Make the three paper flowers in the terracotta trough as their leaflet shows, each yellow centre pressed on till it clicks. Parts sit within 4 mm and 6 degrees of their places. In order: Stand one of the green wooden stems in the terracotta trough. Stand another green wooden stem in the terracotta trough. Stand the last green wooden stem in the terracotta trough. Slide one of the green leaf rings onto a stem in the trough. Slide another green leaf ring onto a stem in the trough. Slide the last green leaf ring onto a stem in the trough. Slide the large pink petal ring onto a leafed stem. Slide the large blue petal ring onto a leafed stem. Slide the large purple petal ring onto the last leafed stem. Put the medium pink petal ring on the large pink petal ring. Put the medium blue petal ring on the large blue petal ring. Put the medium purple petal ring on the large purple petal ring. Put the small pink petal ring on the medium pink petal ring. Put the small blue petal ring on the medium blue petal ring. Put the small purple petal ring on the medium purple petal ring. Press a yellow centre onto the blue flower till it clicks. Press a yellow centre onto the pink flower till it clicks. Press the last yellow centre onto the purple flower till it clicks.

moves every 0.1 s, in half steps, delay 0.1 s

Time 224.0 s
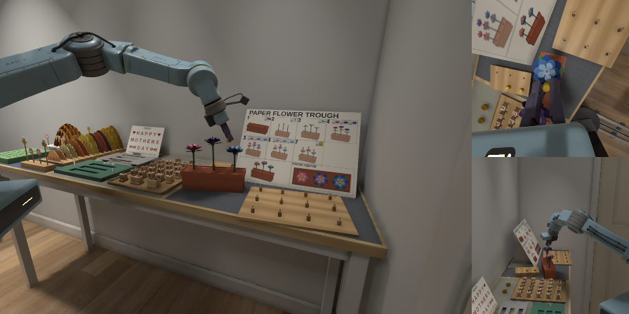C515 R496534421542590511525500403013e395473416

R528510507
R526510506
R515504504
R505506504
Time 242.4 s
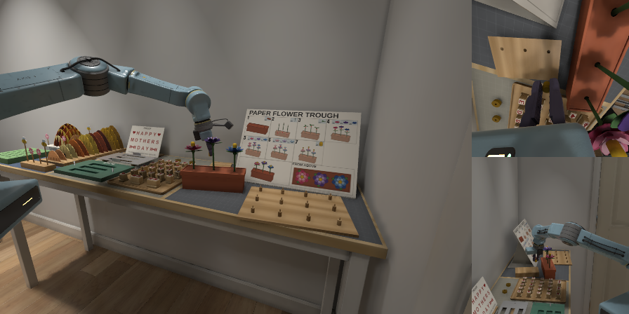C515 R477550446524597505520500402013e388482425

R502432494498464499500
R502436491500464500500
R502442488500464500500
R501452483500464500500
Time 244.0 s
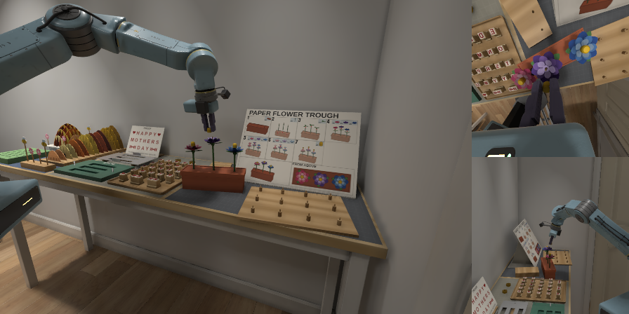C515 R480527423510597523591500459013e395461406

hold
hold
hold
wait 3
R507506516
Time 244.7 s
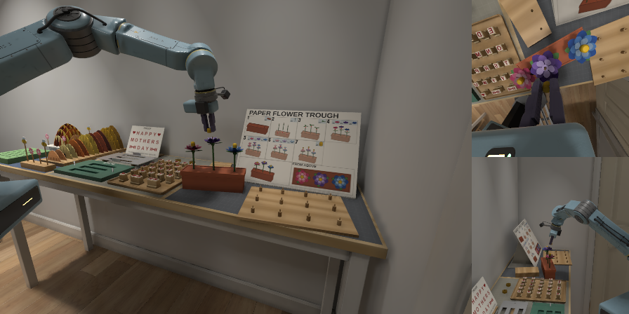C515 R480527423511597523591500459013e395461406

R511510530
R510512529
R506506515
R503508505
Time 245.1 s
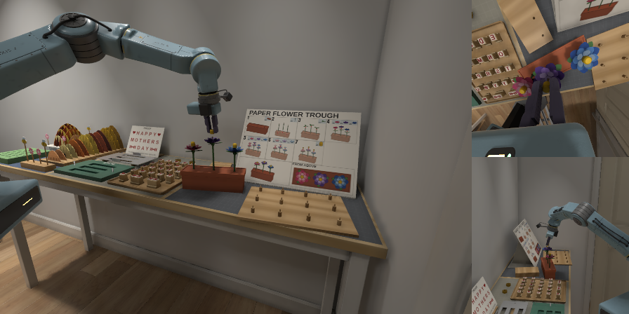C515 R482529428511597522591499459013e397465408

R502510501
R500512500
R501510498
R505508494
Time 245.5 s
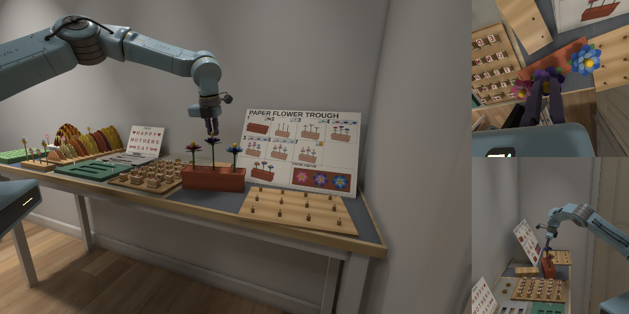C515 R482531428511597523591499460013e398466408

R509506489
R506510492
R503512497
R500516500
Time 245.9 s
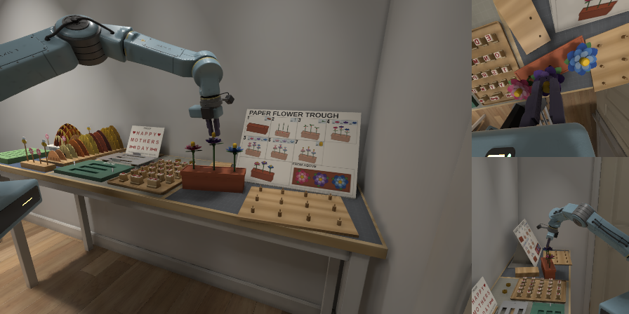C515 R483531427511597523591499459013e399466407

R500518500
R500522500
R502524501
R502528501
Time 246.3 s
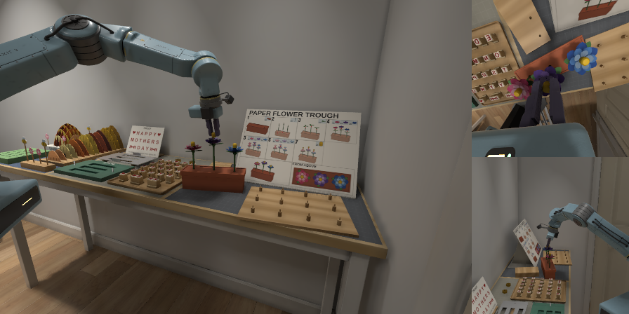C515 R483531426511597523591499459013e399466407

R500530503499498502500
R500530503
hold
hold
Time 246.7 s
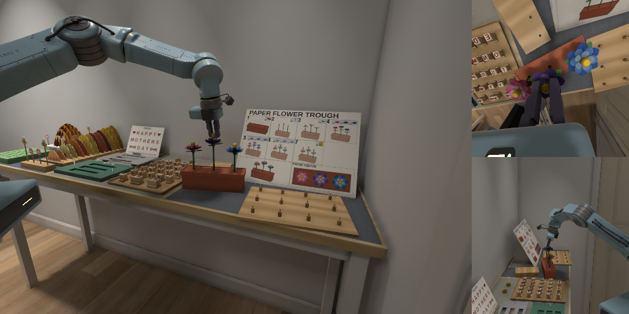C515 R483533426510597523592500460013e399467407

hold
hold
hold
R499520502
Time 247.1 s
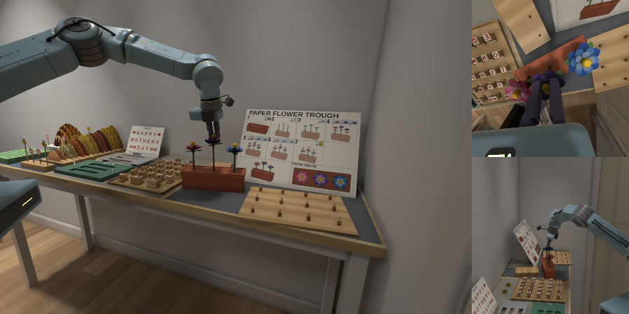C515 R483533426510597523592500460013e399467407

R499522502
R500520503
hold
hold
R500516503
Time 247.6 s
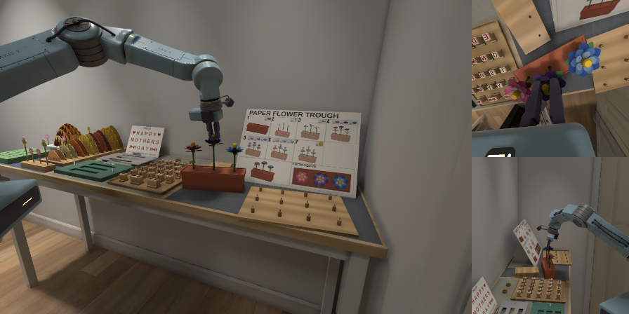C515 R483534426510597523592500460013e399467408

R500510503
R499500502
R500492500
R500490500
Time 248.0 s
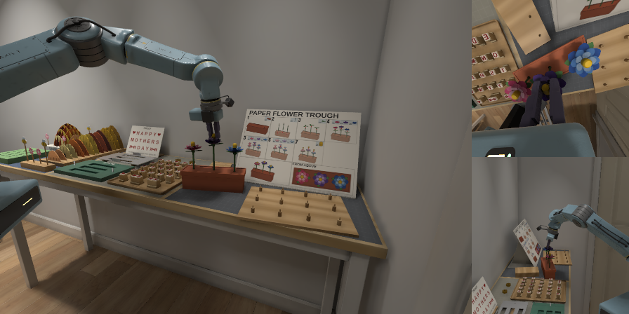C515 R483533427510597523592500460013e399467407

hold
hold
hold
R500504500500502500500
R500508500
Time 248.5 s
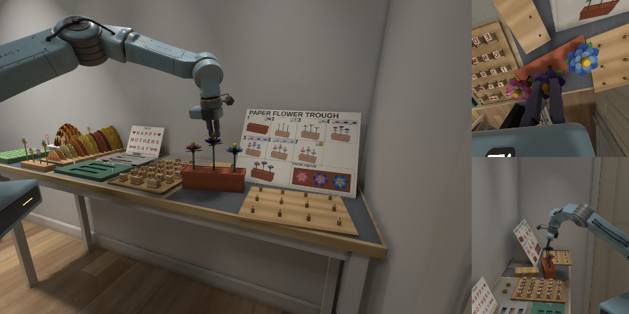C515 R483532426510597523592500460013e399466407

hold
hold
hold
R500500500500500500510
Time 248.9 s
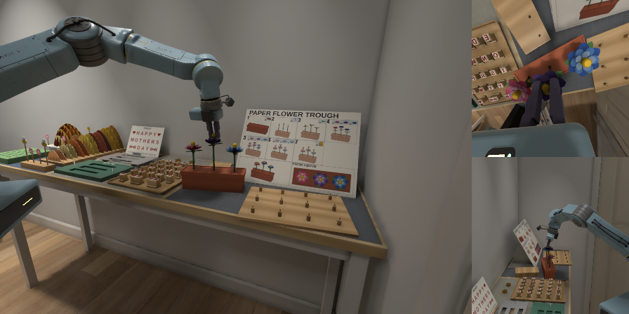C515 R483533426510597523591500459013e399467408

R500500500500500500505
hold
hold
R502496501
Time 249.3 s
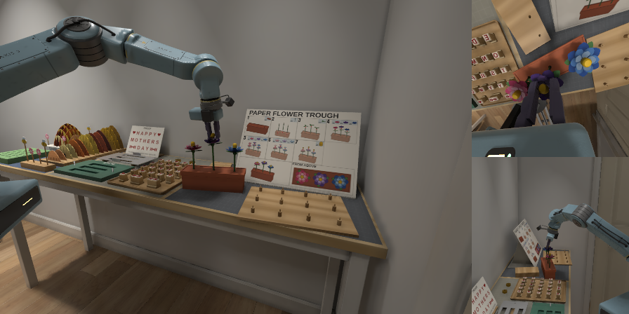C515 R483533426510597523591500459018e399467407

R503490500
R504478498
R501464498
R500466500
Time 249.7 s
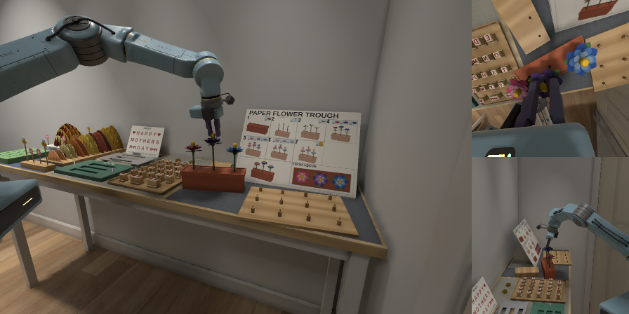C515 R484530426510597523591500459018e399465406

R500482500
hold
hold
hold
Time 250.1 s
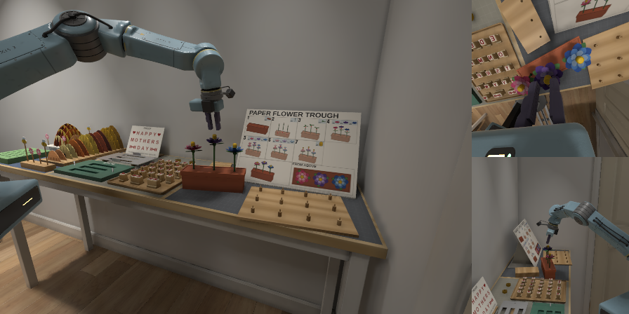C515 R484526426510597523591500459018e399464405

R496502499493500502482
R491502498485500506500
R488502498477502509500
R488504498474502512500
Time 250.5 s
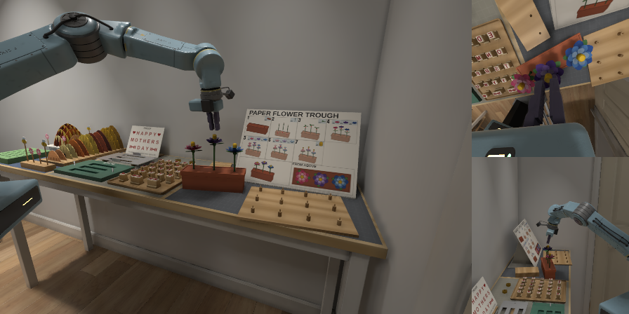C515 R482527426507599515591500459000e400466407

R490504500480500509500
R493502499488500505500
R496500499492500504500
hold
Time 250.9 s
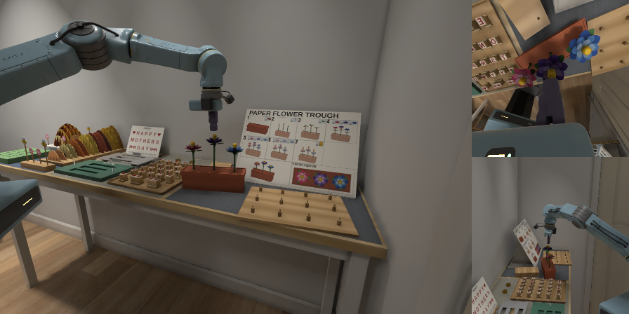C515 R481527426501600502591500459000e401469408

R500502500
hold
hold
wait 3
R500500500499500502500
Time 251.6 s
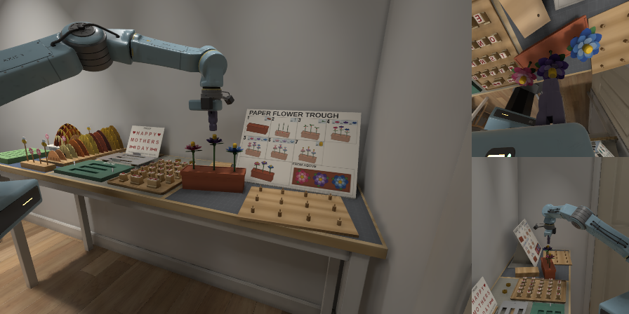C515 R481527426501600501591500459000e401470408

hold
hold
hold
R504506501
R507510501500502500500
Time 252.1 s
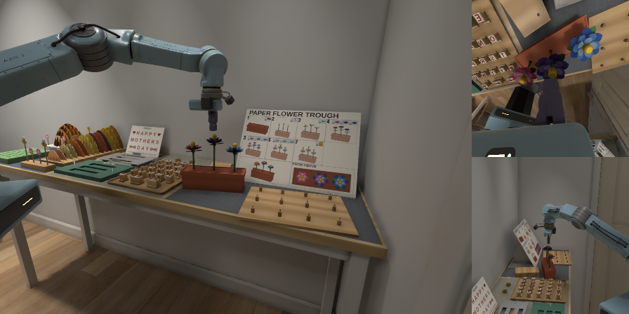C515 R481527426500600500591500459000e402470408

R506510499
R502508501
R500506500
R500506500
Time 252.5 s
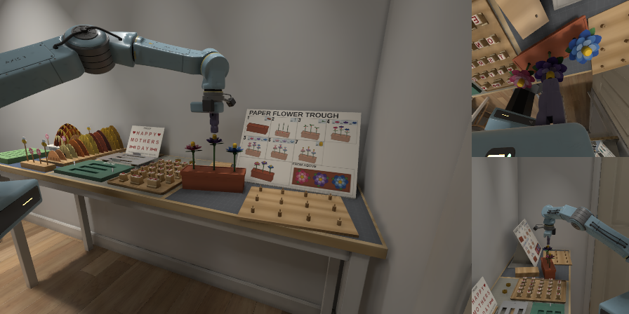C515 R482529426500600500591500458000e403472408

hold
hold
hold
R500502500
R500504500
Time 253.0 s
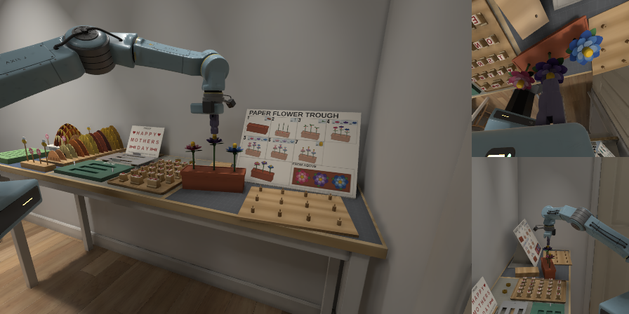C515 R482530426500600500591500458000e403472408

hold
hold
hold
R500504500
R500506500
R500508500
hold
R500510500
R500512500
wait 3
R499514502
hold
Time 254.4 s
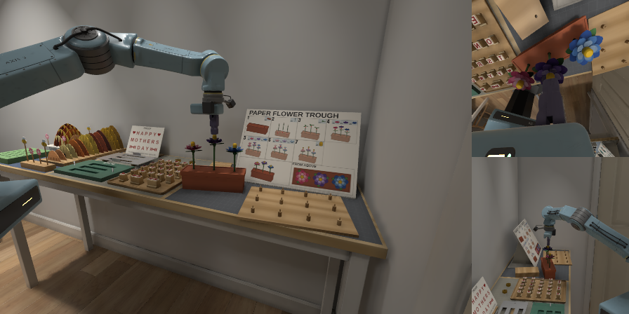C515 R482530426501600500591500458000e403472408

hold
hold
hold
R500516500
hold
R502518501
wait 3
R500518500
R500520500
hold
hold
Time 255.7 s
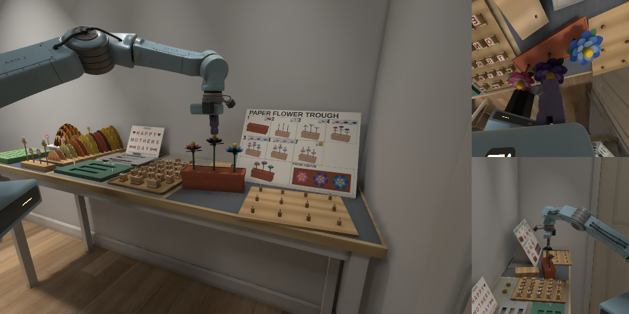C515 R482530426501600501591499458000e403472408

hold
hold
R500522500
hold
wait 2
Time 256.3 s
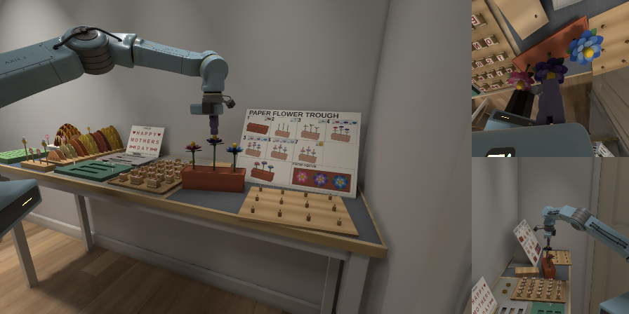C515 R482530426501600501591499458000e402472408

hold
R502522501
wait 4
R500524500
hold
hold
hold
R500526503
hold
hold
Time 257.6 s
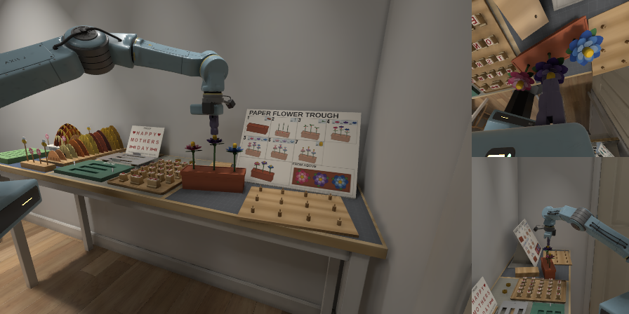C515 R481530426501600501591499458000e403472408

hold
hold
R500528500
hold
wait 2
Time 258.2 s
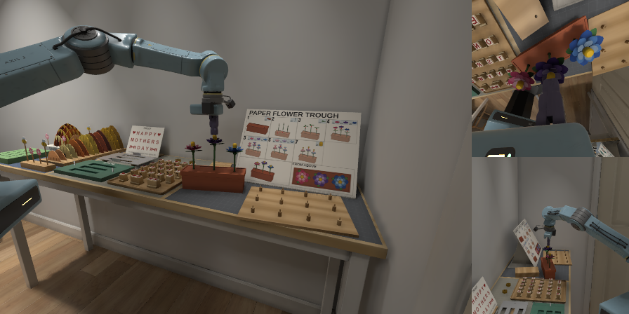C515 R482530426501600501591499458000e402472408

hold
R502530501
R502532501
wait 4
R499534502
hold
hold
R502534501
hold
hold
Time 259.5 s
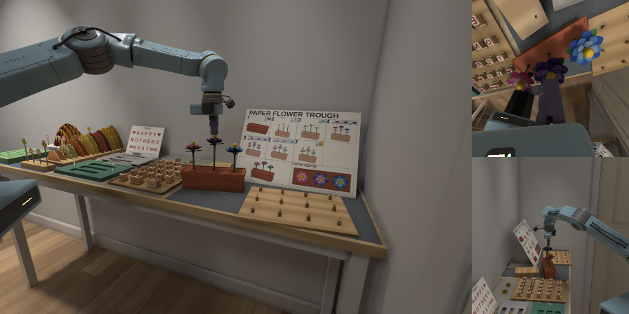C515 R482530426502600501591499458000e402472408

hold
R502536501
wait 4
R499538502
hold
hold
hold
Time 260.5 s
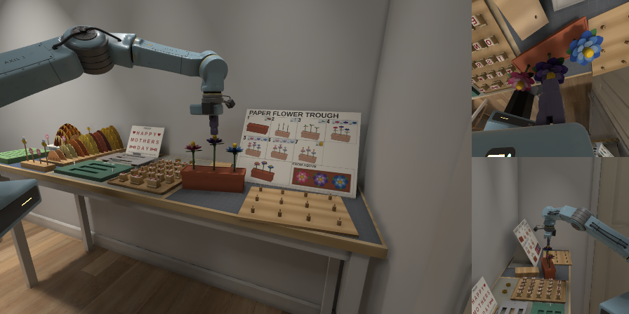C515 R482530426502600501591499458000e402472408

R502540501
hold
hold
hold
hold
R500542500
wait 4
R500544503
R500546503
hold
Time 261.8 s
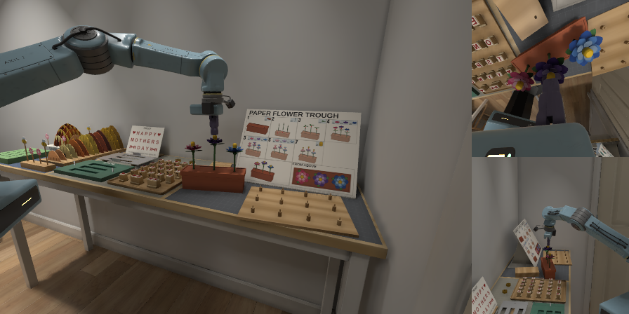C515 R482530426502600501591499458000e402472409

hold
hold
hold
R500548500
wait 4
R500550503
hold
hold
hold
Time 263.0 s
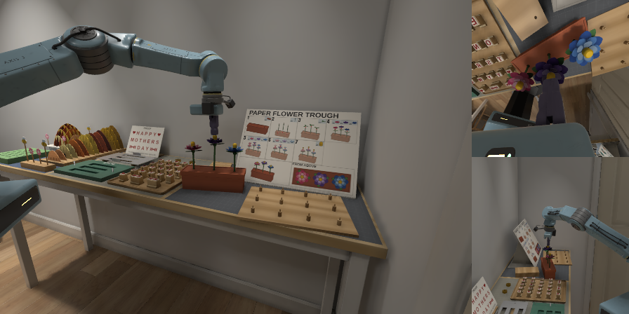C515 R482530426502600501591498458000e402472409

R500552500
hold
hold
hold
hold
R500554503
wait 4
R499556502
hold
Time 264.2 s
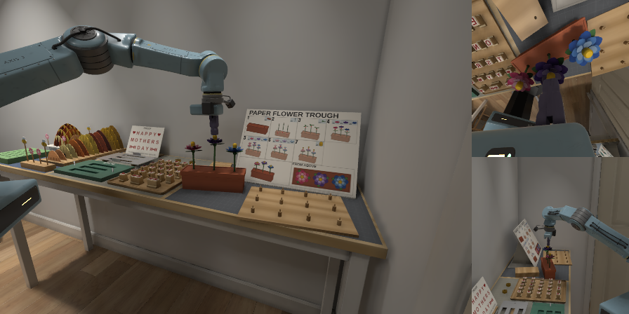C515 R482530426502600501591498458000e402472409

hold
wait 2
R502544501
R502530501
R500516500
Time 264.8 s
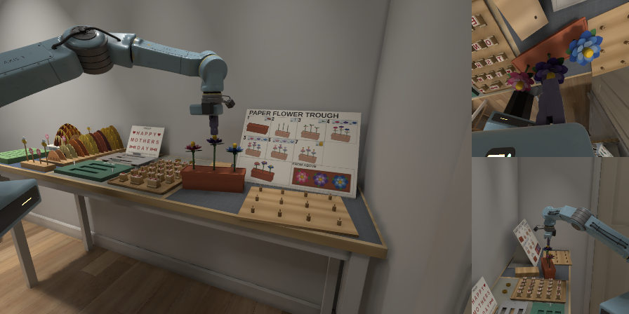C515 R482530426502600501591499458000e402472408

R499504502
R500498503
R500496500
R500490500
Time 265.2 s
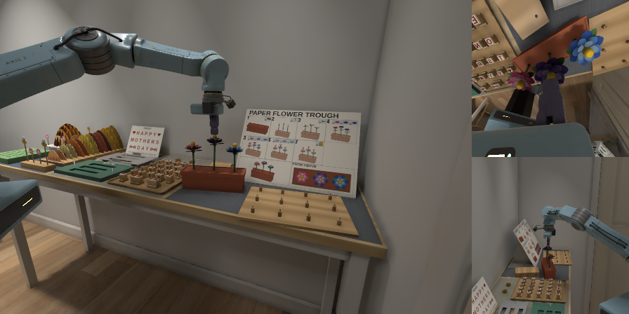C515 R482530426500600500591500458000e403472408

R500486500
hold
hold
hold
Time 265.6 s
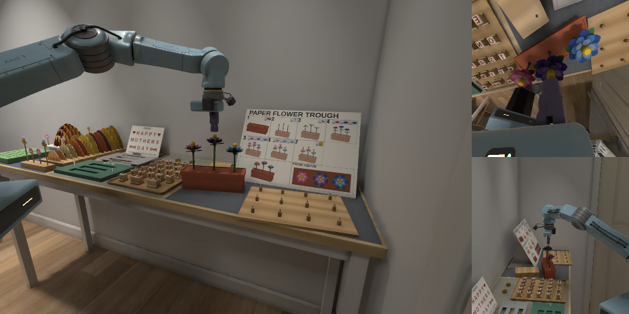C515 R482528426500600500591500458000e403471407

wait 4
R500502500
hold
hold
hold
R500496503508500496519
R500492503514498493500
R502488501518498491500
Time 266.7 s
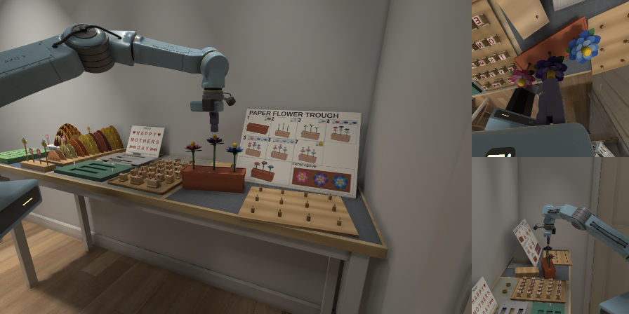C515 R482527426502600504591500458002e401469407

R503490500519500492500
R503492497520500491500
R501494496525500489500
R501496493529498487500
